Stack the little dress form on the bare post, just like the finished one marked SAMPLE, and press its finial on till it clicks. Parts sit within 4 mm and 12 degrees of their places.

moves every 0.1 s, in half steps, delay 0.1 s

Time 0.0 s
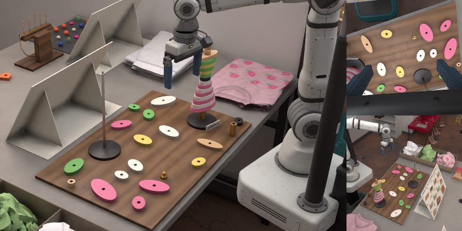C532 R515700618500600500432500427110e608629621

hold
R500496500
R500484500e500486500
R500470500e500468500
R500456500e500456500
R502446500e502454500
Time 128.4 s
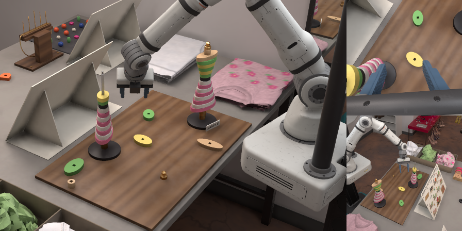C532 R479734653495587550600500509062e551620623

R520562594500502500500
R520562594
R520562594
R518564593
R518564593
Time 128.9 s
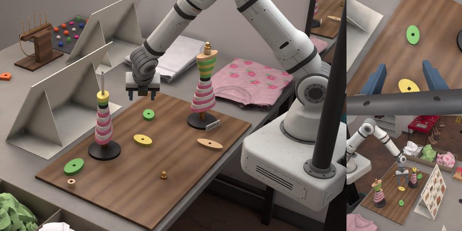C532 R484750677496587549600500508062e545627636

R518564591502500500500
R519562580
R515556565
R509544541
R504530520
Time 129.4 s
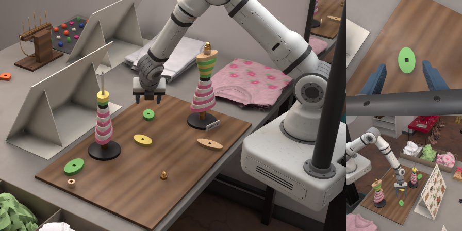C532 R489768700496587550600500508062e538639652

R501516506
hold
hold
hold
R501512506500502500500
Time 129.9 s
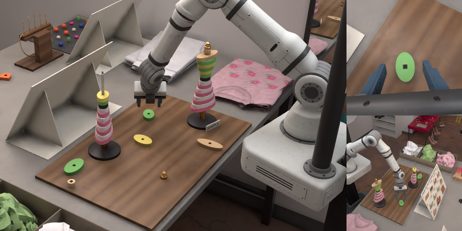C532 R489771701496587550600500508062e538640653

R501528510
R501546512
R499550506
R500538502
R500522500500500500460
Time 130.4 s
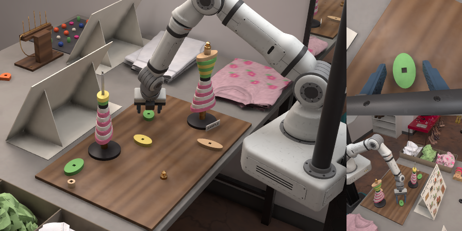C532 R489780703497587550600500507062e534647655

R500510500500500500460
R500506500500500500460
R500502500500500500460
R500500500500500500460
R500500500500500500490
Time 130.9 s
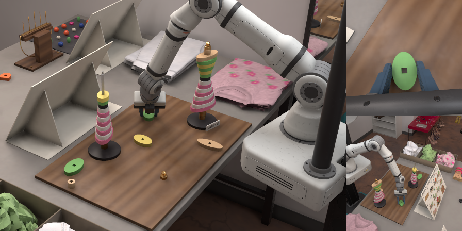C532 R489782703497587550600500507041e533649656

R500500500500500500490
R500500500500500500490
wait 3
R500486498
R500468496
R496440482
R492420467500502500500
R484410449
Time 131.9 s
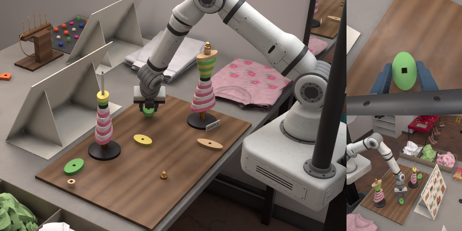C532 R489774701497587550600500507041e535645654

R483412437500504500500
R481416432
R478418428498504500500
R478418428
R478416430500504500500
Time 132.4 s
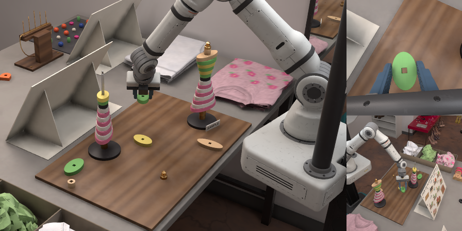C532 R484752685498587550600500504041e542630641

R481416432
R479416432500502498500
R479416432498502500500
R478416430498504500500
R476416430500504500500
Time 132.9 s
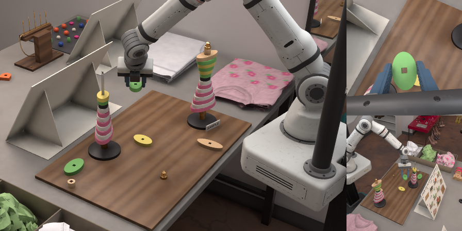C532 R478730667499587550600500502041e550621630

R474418430500504498500
R472418431500504500500
R472420431500504500500
R475428436500504500500
R478438446500504500500
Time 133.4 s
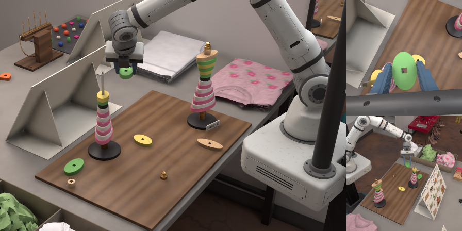C532 R471709649501587550600500499041e555617621

R482456462
R489472477500502500500
R495488490
hold
hold
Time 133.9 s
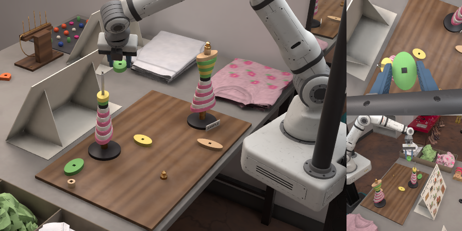C532 R468701642502587550600500496041e555617618

hold
R479502506
R455504513
R442510518
R446512518
R459512514
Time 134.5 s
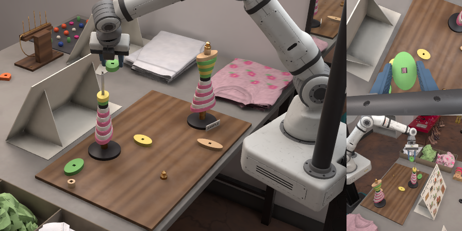C532 R461702644502587550600500496041e549622618

R471512509
R484516504500498500500
R494518501
R500518500
R502520500
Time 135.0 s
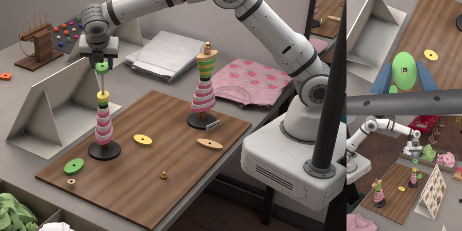C532 R454706646502587550600500497041e542627619

R502526500
R500534500
R500548500
R500558500
R500560500
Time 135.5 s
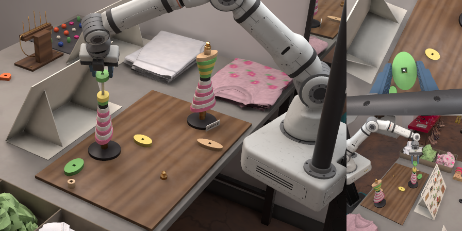C532 R454714646502587550600500497041e541629619

R500552500
R500538500
R500522500
R500512500
R500508500500500500521
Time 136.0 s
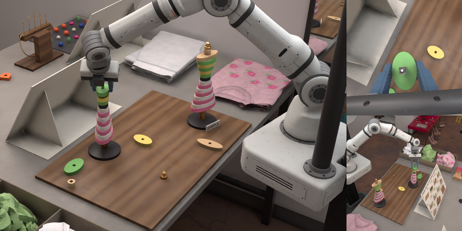C532 R454726646502587550600500497041e537633619

hold
hold
hold
hold
hold
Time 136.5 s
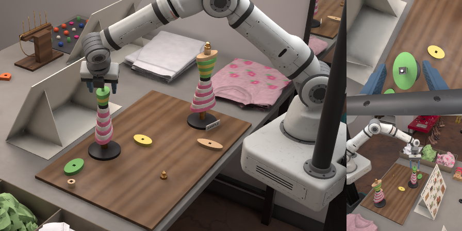C532 R454727646502587550600500497062e537633619

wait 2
R500494484
R501488468500498500500
R506486445502488500500
R513492436502478500500
R520508445500468502500
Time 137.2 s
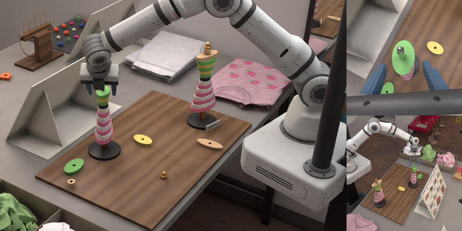C532 R455725638499586551600500502062e538632616

R524524465500464502500
R534540484502460500500
R542550497502460500504
R554562514502460500500
R564570531502462502500
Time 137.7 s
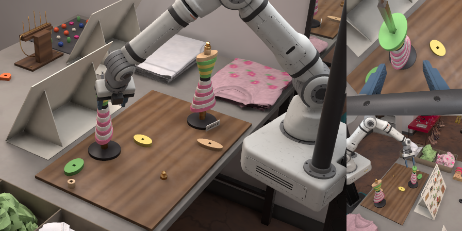C532 R463733632482586548594500535066e545625613

R565576543502462502500
R558574550502464500500
R548568549502468500500
R537560546502474500500
R531552543500478502500
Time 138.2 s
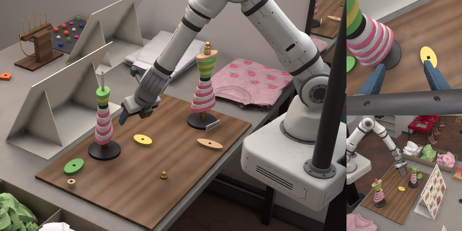C532 R478752644467585542578500562066e547622619

R527546543500480502500
R527544545500480500500
R523544546500480498500
R519542542498480496500
R516542536496482496500
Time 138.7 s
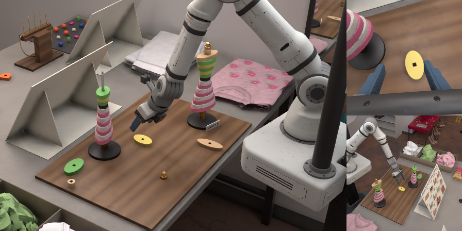C532 R485764655461585535566500575066e544626629

R511534523498488496500
R505528511
R500514502500498500500
hold
hold
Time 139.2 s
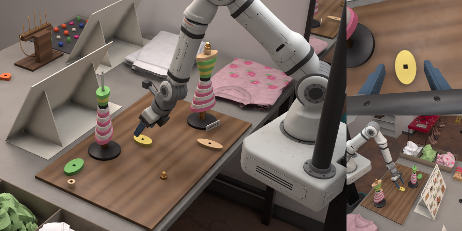C532 R487771659460587530561500579066e540631636

hold
hold
hold
R496514504
R493528507
R493544507
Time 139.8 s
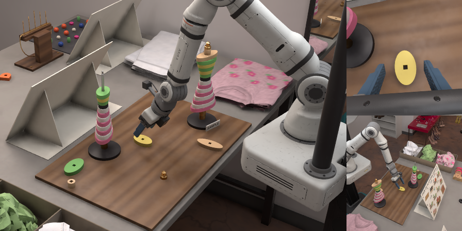C532 R486773660460586530561500579066e539632636

R496548504
R500538500
R500520500500500500460
R500510500500500500460
R500506500500500500460
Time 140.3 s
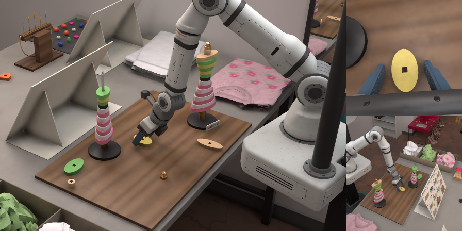C532 R485781660460587530561500579065e533640638

R500504500500500500460
R500500500500500500460
R502500500500500500490
R500500500500500500490
R500500500500500500490
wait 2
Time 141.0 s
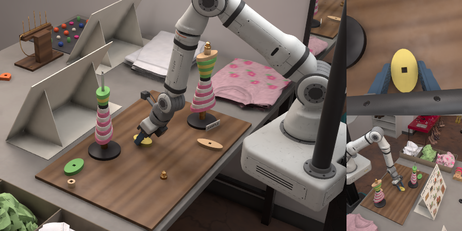C532 R485782660460587530561500579045e533641638

hold
R502486500
R502468500
R500444496500506500500
R497428494502514502500
R495426492502520502500
R497436492502522502500
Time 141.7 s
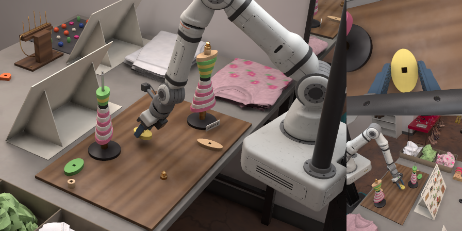C532 R485772660461586533564500577045e538633635

R495442492502524502500
R495444492502524500500
R495442490500524500500
R495440490500526500500
R493432491500528500500
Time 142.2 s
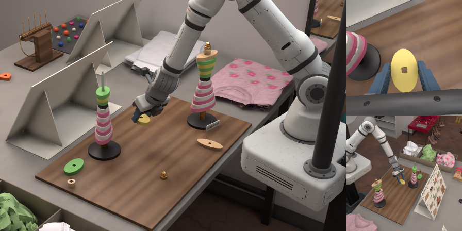C532 R484756658468585541578500562045e547624629

R491424491500530500500
R489412489498532500500
R487402489498534498500
R487396487498536498500
R488396485498538498500
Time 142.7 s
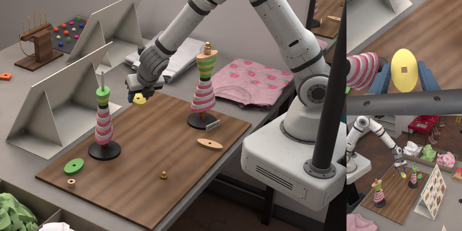C532 R481736655479585548592500539045e556616624

R486398485498538500500
R487398487498538500500
R487406489498534500500
R489418491498530498500
R493442493500522498500
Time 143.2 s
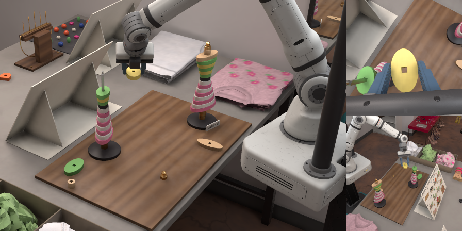C532 R477710652496586550600500508045e561612622

R496464496500514500500
R498484498
hold
hold
hold
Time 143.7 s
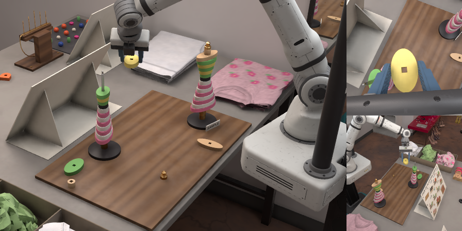C532 R476701651502587550600500497045e561612621

R479502496
R459502490
R444504488
R444506486
R446506488500502500500
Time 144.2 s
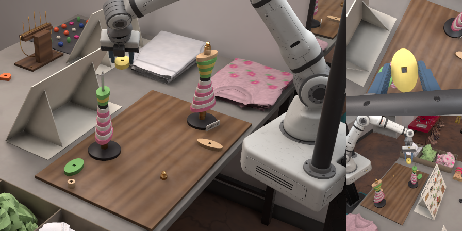C532 R468702649502587550600500497045e556616621

R448506488
R453506491
R461508492
R473508493
R481510494
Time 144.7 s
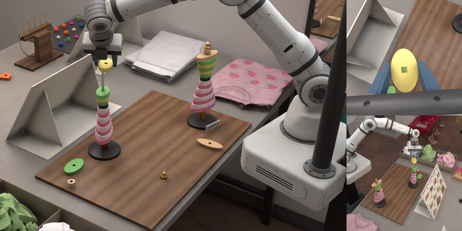C532 R456704646502587550600500496045e545625620

R490512499
R498514500
R500518500
R500520500
R500526500
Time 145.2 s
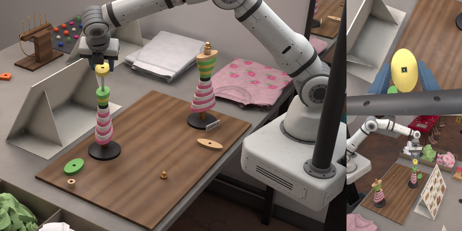C532 R454707646502587550600500496045e542627619

R500534500
R500548500
R500558500
R500552500
R502536500
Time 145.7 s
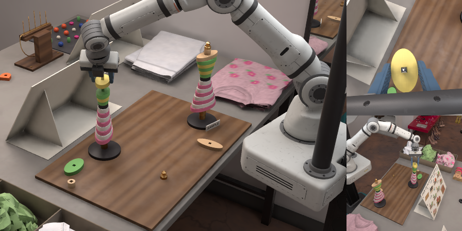C532 R454719646502587550600500496045e539630619

R502520500
R500510500
R500506500
R500504500500500500521
hold
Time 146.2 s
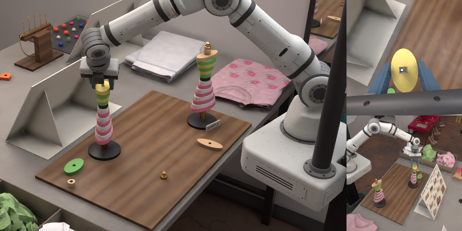C532 R454723646502587550600500496045e538632619

hold
hold
hold
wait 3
R498492486
R499488470
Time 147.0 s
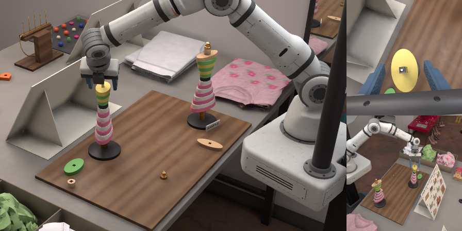C532 R454723646502587550600500496066e538632619

R496494444498504500500
R492510430494510501500
R483546435490516501500
R475578452486520502500
R464594464486522502500
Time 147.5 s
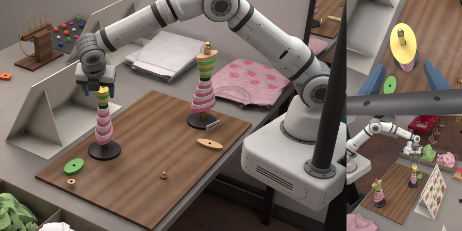C532 R453725633505588547599500490066e535636614

R454594467486522504504
R452592465486522504500
R452592467485520506500
R454592469485520506500
R455590471487520505500
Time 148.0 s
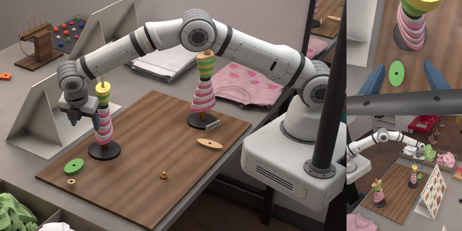C532 R442749624511593534596500471066e522658612

R461584474489518505500
R468574479490514505500
R480554486
R491536493
R498516498498500502500
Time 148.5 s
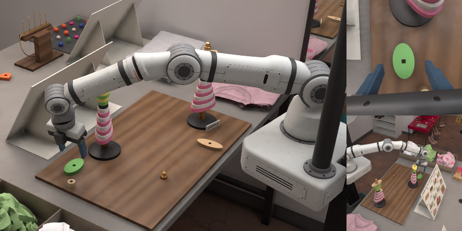C532 R433769618512596524591500458070e514683612

hold
hold
hold
R500514504500502500500
R503528510
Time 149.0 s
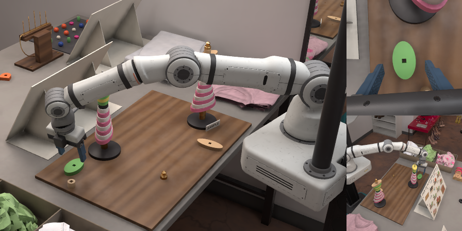C532 R433771618511597523591500457070e514684612

R505546511
R503548508
R502538504
R500522502502500500460
R500510500500500500460
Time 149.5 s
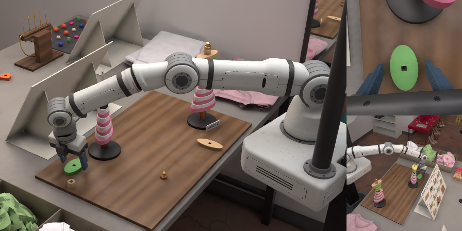C532 R434781620511597523590500457070e514690613

R500508500500500500460
R500502500500500500460
R500500500500500500460
R500498500500500500490
R500500500500500500490
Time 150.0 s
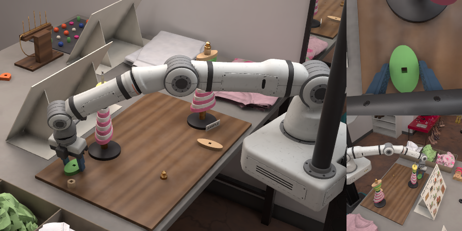C532 R433783620511597523590500457049e513692613

R500500500500500500490
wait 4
R500484500
R502464502
R505432506500496500500
R509408509500492500500
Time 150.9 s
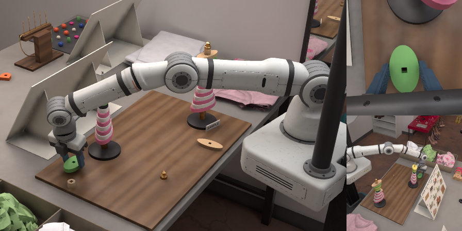C532 R434778620511597523590500457049e514689613

R512390515500488500500
R514386519500484500500
R512386521500482500500
R510386521500482500500
R506386521500482498500
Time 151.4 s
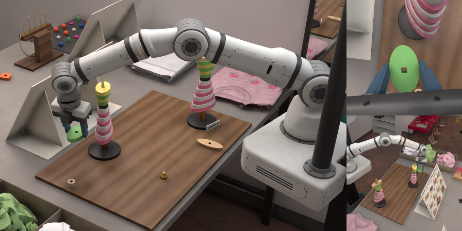C532 R436748625507597524596501470049e520660616

R504386522500482498500
R507386523500482500500
R511386525502482500500
R517388528502482500500
R524394532502482498500
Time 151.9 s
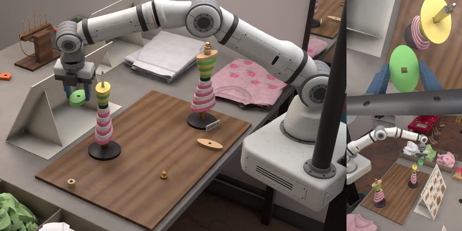C532 R438721630504597526599500485049e527648618

R532408533500486500500
R538426532500488500500
R533452525500492500500
R524472516
R513490507500498498500
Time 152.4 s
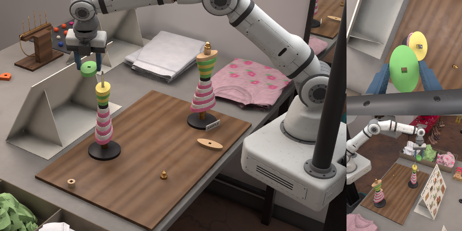C532 R445702638501597526600501496049e537633622

R504496504
hold
hold
R513502511
R527504523
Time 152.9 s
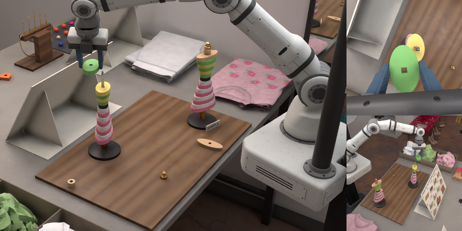C532 R446702638501597526600500496049e538632622

R534508531
R529510529
R522514522
R516514516500502500500
R509516509
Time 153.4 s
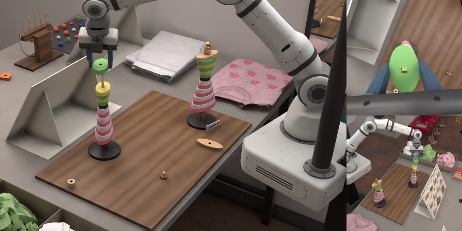C532 R453704645501597526600500496049e543626625

R502518502
R500520498
R500520500
R500524500
R500532500
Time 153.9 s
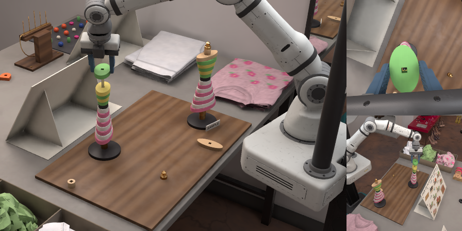C532 R454709646501597526600500495049e543626625

R500542500
R500544500
R500536500
R500524500
R500512500
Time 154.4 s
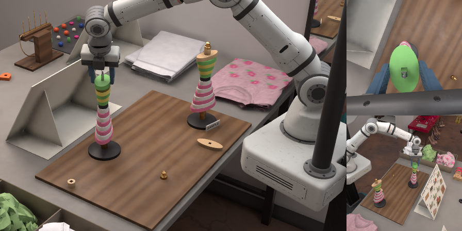C532 R454719646501597526600500495049e541629626

R500506500500500500521
R500504500
hold
hold
hold
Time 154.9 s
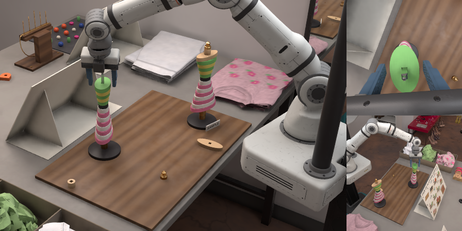C532 R454721646502597526600500495067e540630626

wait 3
R500492486
R503484470
R518468446500510502500
R539460433500522500500
R566462443500538500500
